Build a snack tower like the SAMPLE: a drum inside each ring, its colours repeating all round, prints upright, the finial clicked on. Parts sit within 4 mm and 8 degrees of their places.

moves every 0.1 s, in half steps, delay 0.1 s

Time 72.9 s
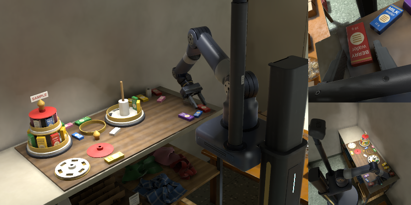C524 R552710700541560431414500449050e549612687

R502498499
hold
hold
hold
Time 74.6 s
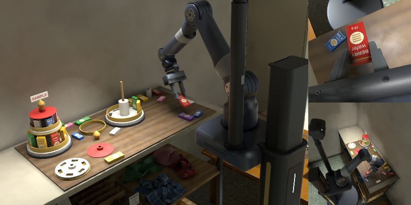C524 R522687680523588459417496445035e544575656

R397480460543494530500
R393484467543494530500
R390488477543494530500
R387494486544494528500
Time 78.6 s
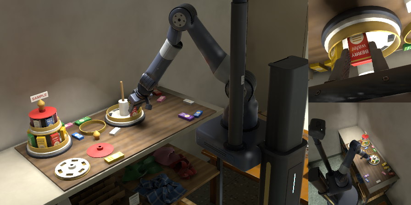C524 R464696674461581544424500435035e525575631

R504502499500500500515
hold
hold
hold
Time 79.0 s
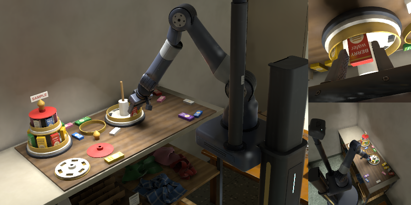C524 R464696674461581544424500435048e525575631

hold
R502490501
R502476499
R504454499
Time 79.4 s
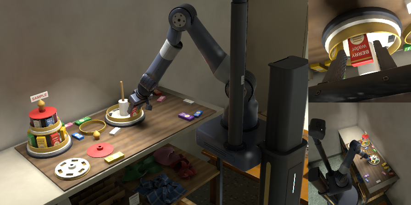C524 R464696674462581544424500435050e526574631

R508438500501500498500
R516428509501502496500
R525426520502504492500
R533446548502504486500
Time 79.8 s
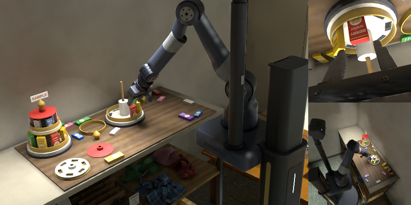C524 R465683675463581545424501435050e534568628

R535470576501504482500
R526500598498502479500
R517522608494500479500
R508540611489496482500
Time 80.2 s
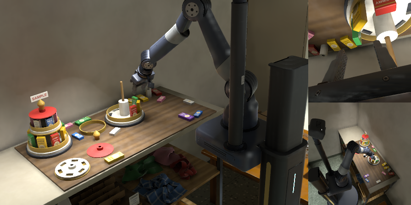C524 R471676687473584547423510437050e538566632

R501548607486492485500
R492556602485488489500
R486564594483484495500
R477572581481480500500
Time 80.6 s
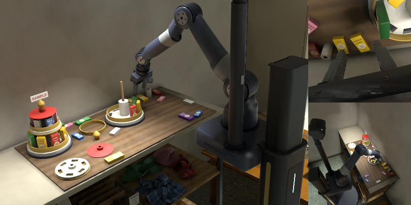C524 R472687714483592536428513432050e531579650

R474572565482478505500
R478556539488482507500
R484536518494488506500
R492516506
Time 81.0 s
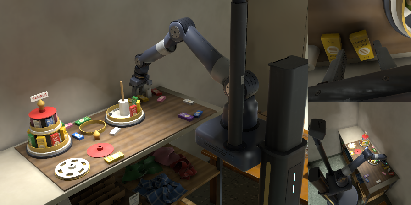C524 R467701728478595521437503422050e527597665

hold
hold
hold
hold
hold
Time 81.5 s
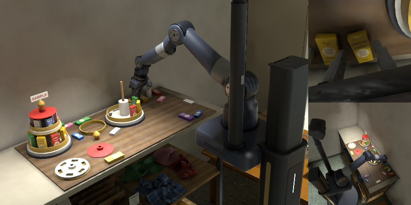C524 R465705729476595519440500420050e526600666

hold
R501498498
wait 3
R502506501
R502516501
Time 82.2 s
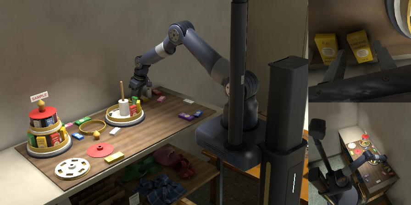C524 R465705729476595519440501420050e526600666

R504524501
R502526501
R502522499
R502514499
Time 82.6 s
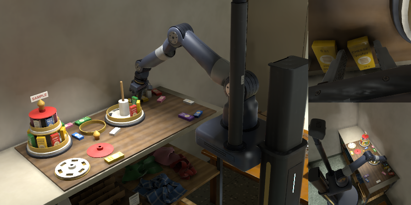C524 R465710729476595519440501420050e525603668

R502506499
hold
hold
hold
R502498501500500500481
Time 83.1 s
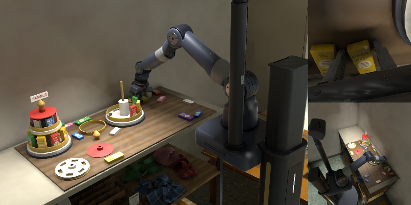C524 R465712729476595519440501420050e525604668

hold
hold
hold
hold
R501498498499500502495
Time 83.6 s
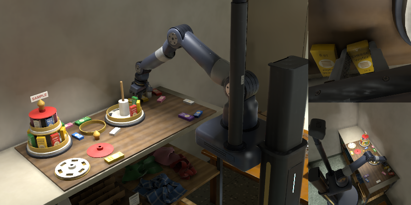C524 R465712729476595519440501420035e525604668

R501492498498500501500
R502482499498502501500
R502470499491510501500
R502460499480522504500
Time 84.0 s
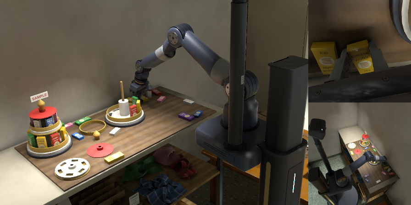C524 R465710729475595517439498421035e525603668

R502460501469536507500
R504466499460548509500
R503472497453554509500
R503472497449554509500
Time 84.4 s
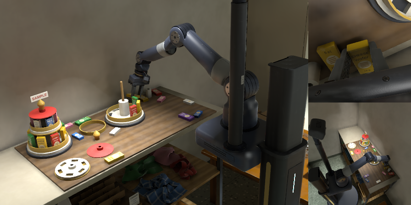C524 R465703729474596504422481441035e528603670

R506474495449552509500
R506472495447552509500
R506472494447550509500
R507472492445548508500
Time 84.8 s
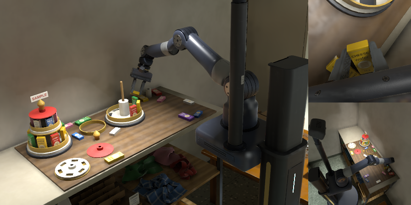C524 R466696728462590477408460495035e532609677

R510474488443548508500
R511476485443546510500
R514480481441542509500
R517484480438538510500
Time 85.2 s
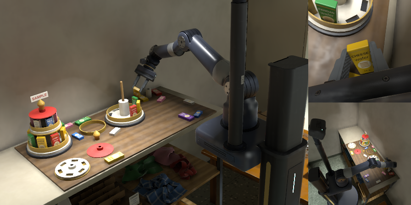C524 R468691725445572458418464545035e537613682

R517492478436536512500
R518500476438534512500
R517512480444528512500
R513522485455520509500
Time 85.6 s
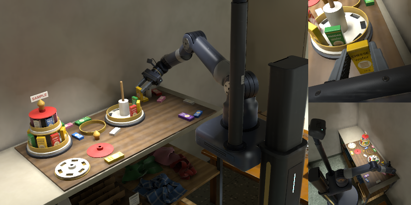C524 R471690721427544448438487577035e543617686

R507530490471512506500
R504526495486506504500
R502520499
R502512499
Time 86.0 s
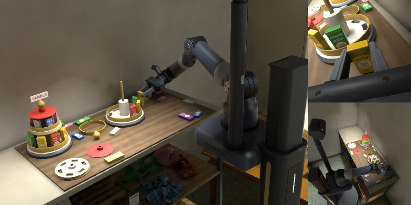C524 R472695719421531447444500583035e545624689

R500502500
hold
R501500498
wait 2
R502500499500500500511
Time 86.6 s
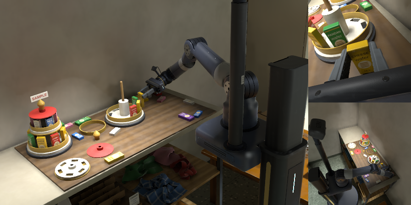C524 R472697719421531447444500583035e545626690

hold
hold
hold
R501498498506500494500
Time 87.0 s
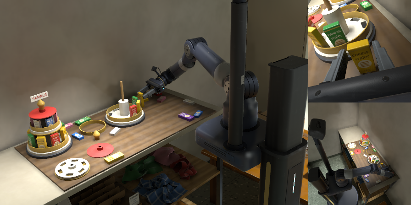C524 R472697719421531447444500583046e545626690

R501496498515500479500
R501496498527500460500
R502498499537500442500
R502498499543500434500
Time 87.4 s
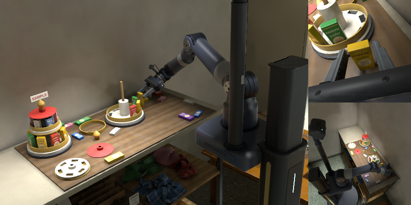C524 R472697719427548451444500583046e543617687

R502498499546500431500
R502498499546500431500
R502496499546500431500
R502496501542500440500
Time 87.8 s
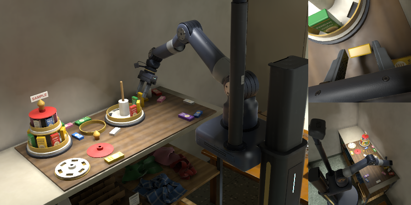C524 R473697719458586471444501583046e535600674

R502496501533502454500
R504498501522502469500
hold
hold
